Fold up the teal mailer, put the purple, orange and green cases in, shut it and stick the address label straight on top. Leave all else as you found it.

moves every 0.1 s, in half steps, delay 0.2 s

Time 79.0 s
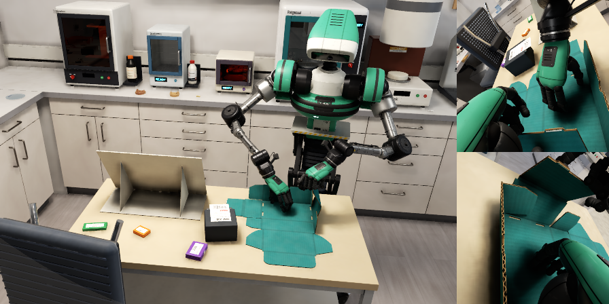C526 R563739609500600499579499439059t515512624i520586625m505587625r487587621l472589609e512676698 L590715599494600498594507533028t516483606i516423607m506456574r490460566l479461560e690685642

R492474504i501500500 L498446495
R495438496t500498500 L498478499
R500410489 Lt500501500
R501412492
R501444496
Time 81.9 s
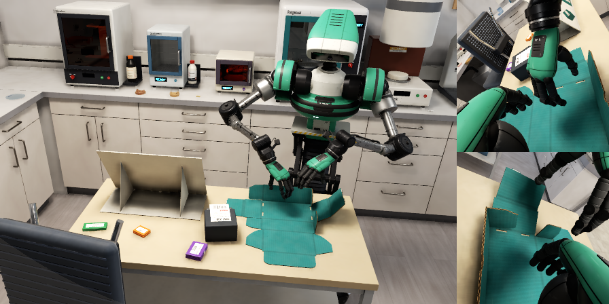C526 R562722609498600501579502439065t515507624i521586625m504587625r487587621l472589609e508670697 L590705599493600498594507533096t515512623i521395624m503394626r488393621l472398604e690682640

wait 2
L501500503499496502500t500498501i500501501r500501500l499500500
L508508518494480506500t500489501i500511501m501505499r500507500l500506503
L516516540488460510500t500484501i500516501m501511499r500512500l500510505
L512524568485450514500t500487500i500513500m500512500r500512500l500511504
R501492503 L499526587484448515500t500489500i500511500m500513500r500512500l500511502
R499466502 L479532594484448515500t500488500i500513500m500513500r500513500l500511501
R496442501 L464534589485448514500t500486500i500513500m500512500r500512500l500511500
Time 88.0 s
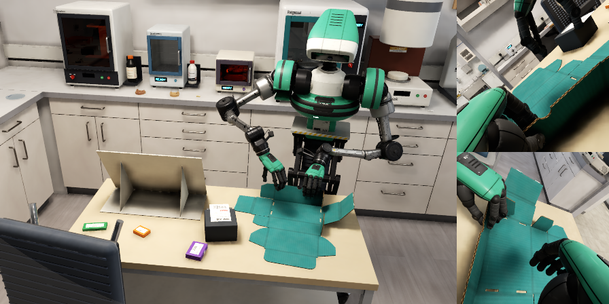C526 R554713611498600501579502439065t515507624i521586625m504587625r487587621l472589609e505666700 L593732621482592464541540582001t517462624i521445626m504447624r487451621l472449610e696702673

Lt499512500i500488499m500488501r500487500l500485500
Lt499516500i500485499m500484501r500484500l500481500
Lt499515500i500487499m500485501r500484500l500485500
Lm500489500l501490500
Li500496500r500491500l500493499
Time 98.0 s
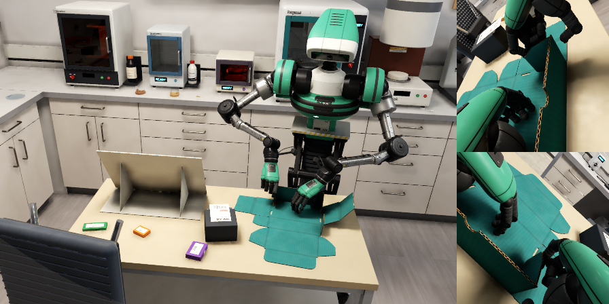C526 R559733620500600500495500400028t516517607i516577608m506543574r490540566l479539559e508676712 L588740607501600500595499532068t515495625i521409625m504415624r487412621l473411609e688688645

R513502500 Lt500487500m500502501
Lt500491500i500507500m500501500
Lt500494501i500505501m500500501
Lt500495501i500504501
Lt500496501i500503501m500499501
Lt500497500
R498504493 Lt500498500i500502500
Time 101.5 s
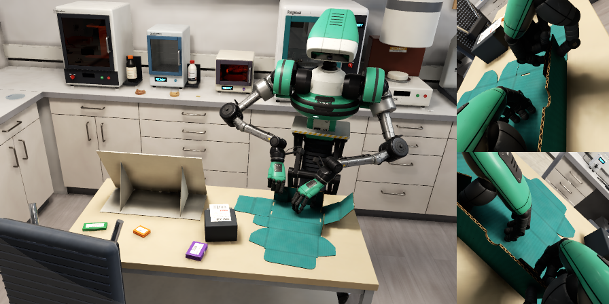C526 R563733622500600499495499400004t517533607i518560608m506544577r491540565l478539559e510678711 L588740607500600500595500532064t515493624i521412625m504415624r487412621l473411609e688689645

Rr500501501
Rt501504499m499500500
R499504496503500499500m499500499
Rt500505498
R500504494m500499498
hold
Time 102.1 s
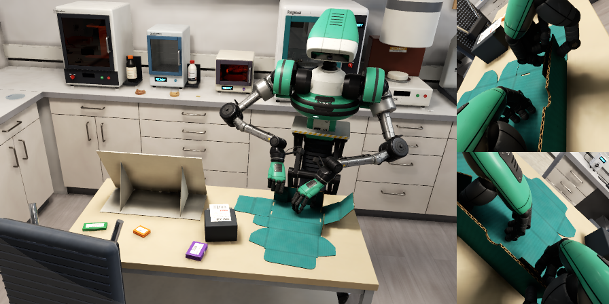C526 R563733622500600500495500400004t517534607i518560608m506545577r490540566l478539559e510678711 L588740607500600500595500532064t515493624i521412625m504415624r487412621l473411609e688689645

hold
Rt501504498m500499498
hold
hold
Rt501502499i500502500m501498498
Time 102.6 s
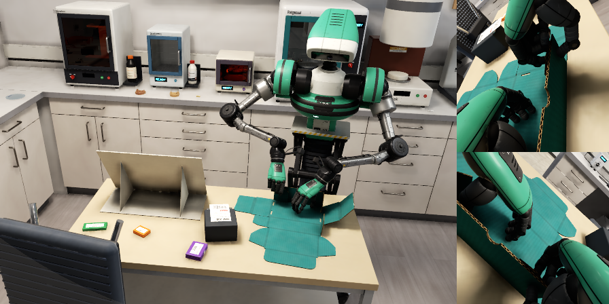C526 R564733622500600501495501400003t517534606i518560608m506544575r490540566l478539559e510678711 L588740607500600500595500532064t515493624i521412625m504415624r487412621l473411609e688689645

Rt501496500i499507500
Rt500489500i498513500
Rt499485502i498515500
Rt499486501
Rt498489500
Rt499497499m499500501
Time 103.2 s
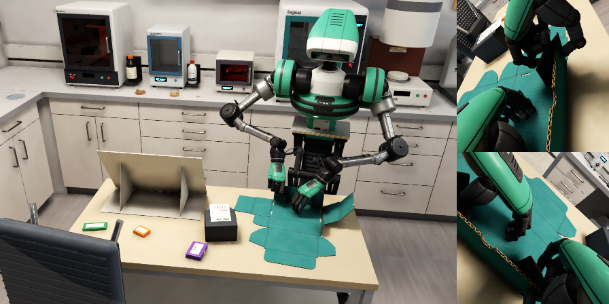C526 R564733621500600500495500400023t517521608i516574608m507542573r490540566l478539559e510678711 L588740607500600500595500532064t515493624i521412625m504415624r487412621l473411609e688689645

Rt500501499m499501501
hold
Rm500501501
Rt500501500
R499486497
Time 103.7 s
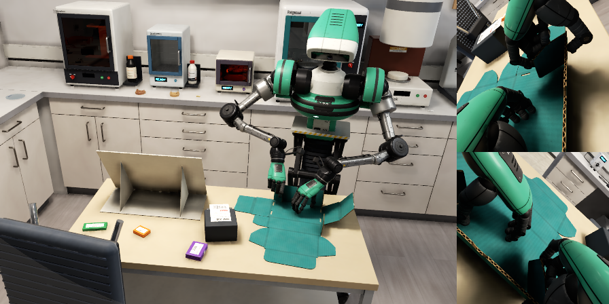C526 R564733621500600500495500400029t516516607i516577608m506543574r490540566l478539559e510678711 L588740607500600500595500532064t515493624i521412625m504415624r487412621l473411609e688689645

R499464496
R498450495
R498448495t499501499
R488456479500486500500
R475466457500466500500
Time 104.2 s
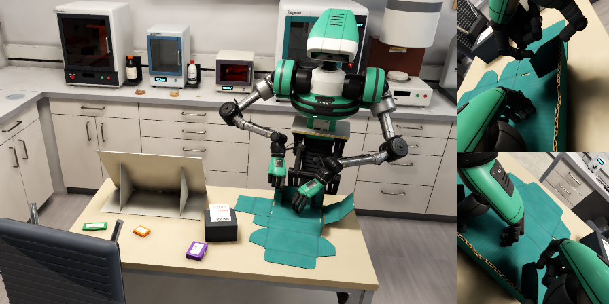C526 R563724622500600500495500400028t516517607i516577608m506544574r490540566l478539559e508676710 L588740607500600500595500532064t515493624i521412625m504415624r487412621l473411609e688689645

R455484429499452497500t500499500
R438502406498448495500
R430528394497448497500
R430552394495448496500
R435568404495450496500
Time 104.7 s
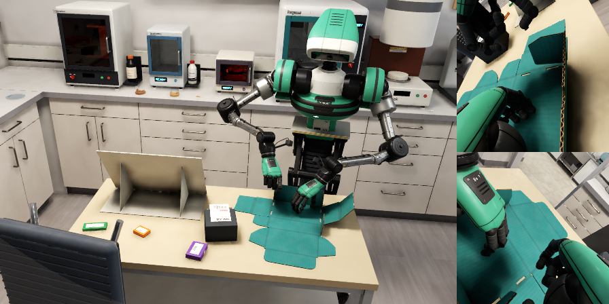C526 R552722604501600499532499405028t516517607i516577608m506544574r490540566l478539559e507670703 L588740607500600500595500532064t515493624i521412625m504415624r487412621l473411609e688689645

R440570413495450496500
R451562429494450498500
R463550444494450498500
R478542467496462499500
R495540483
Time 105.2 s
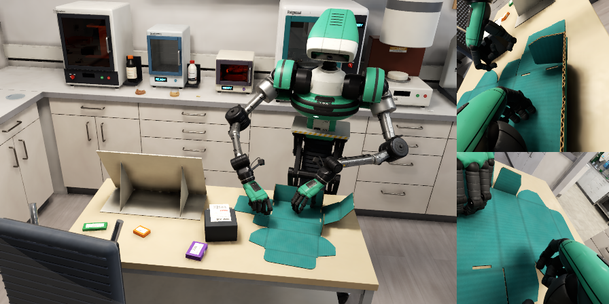C526 R538737584505600497570494429028t516517607i516577608m506544574r490540566l478539559e520673682 L588740607500600500595500532064t515493624i521412625m504415624r487412621l473411609e688689645

R499530496 L509540503
hold
R497504497
hold
hold
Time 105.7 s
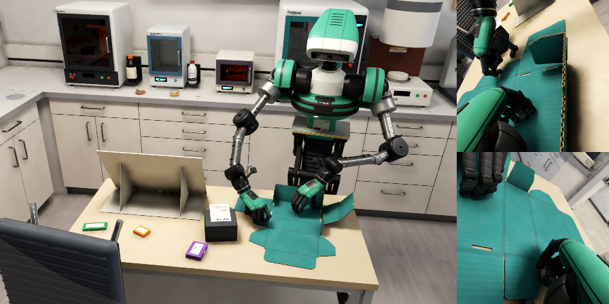C526 R537742583505600496575493434028t516517607i516577608m506544574r490540566l478539559e526674677 L588740607500600500595500532064t515493624i521412625m504415624r487412621l473411609e688689645

R499506497
R496508499
R494510500
R496510499
R499512497
R499512496
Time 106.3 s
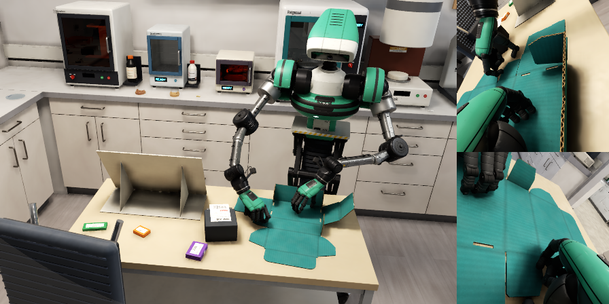C526 R537743583505600496575493434028t516517607i516577608m506544574r490540566l478539559e526674677 L588740607500600500595500532064t515493624i521412625m504415624r487412621l473411609e688689645

R499512496
R499502497
hold
hold
R499504496
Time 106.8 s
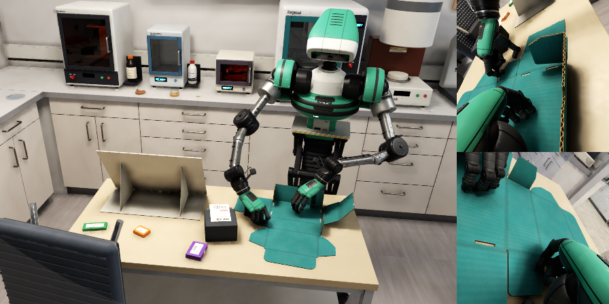C526 R537744583505600496575493434028t516517607i516577607m506544574r490540566l478539559e526674677 L588740607500600500595500532064t515493624i521412625m504415624r487412621l473411609e688689645

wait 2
R509504493
R518504492
R517504493
hold
Rt502501500
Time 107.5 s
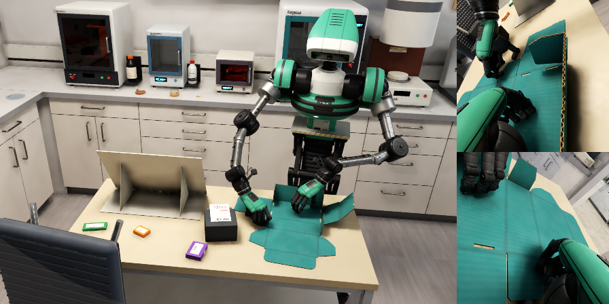C526 R538744583505600496575494434029t515516607i516577607m506544574r490540566l478539559e526674677 L588740607500600500595500532064t515493624i521412625m504415624r487412621l473411609e688689645

hold
Rt503502499
Rt503502499
hold
Rt503502499
R508504494
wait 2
R508496494t504503499
R511488493i500499500
R513476492
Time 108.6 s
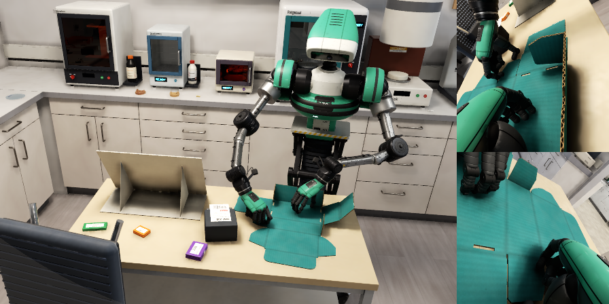C526 R538744583505600496575494434029t515516607i516577607m506544574r490540566l478539559e526674677 L588740607500600500595500532064t515493624i521413625m504416624r487412621l473411609e688689645

R517470493t504503498
R522466491
R529466491i500501500
R536468489t504503498
R536476489
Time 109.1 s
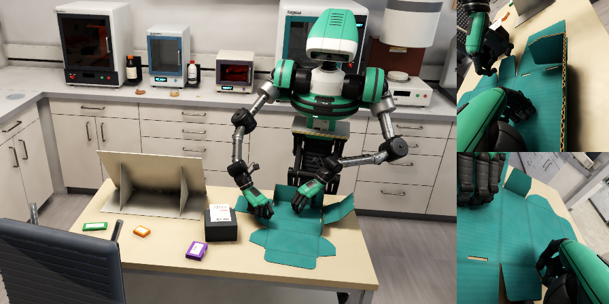C526 R541735582505600496575494434028t516517607i516576607m506544574r490540566l478539559e523673678 L588740607500600500595500532064t515494624i521413625m504416624r487412621l473411609e688689646

R527490490
hold
Rt501499500
Rt500498500
R508512496t500497501
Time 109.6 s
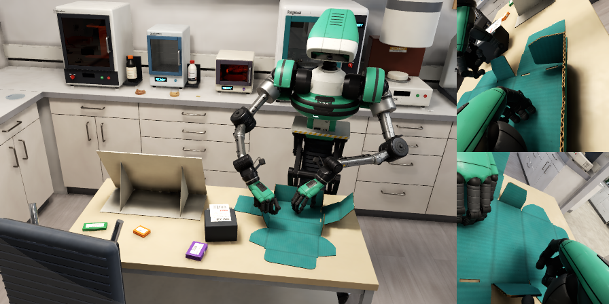C526 R545731581505600496575494435025t518520605i516577607m506544574r490540566l478539559e523672678 L588740607500600500595500532064t515493624i521412625m504415624r487412621l473411609e688689645

R526514488t500497501
R548516479
R563520478501500498500t500499500
R567530479t498499500
R557542482
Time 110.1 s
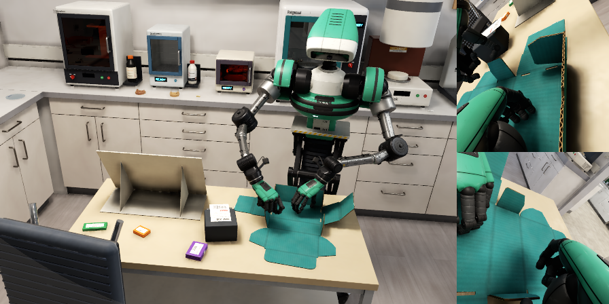C526 R553728579505600496575493434027t519518606i516577607m506544574r490540566l478539559e526672675 L588740607501600500595500533064t514492624i520412625m504414625r487412621l473411609e688688646

R552530480t498499500 L508542501
R543530488
R533534491t499500500 L509540503
R524538492 L509538503
R516538491
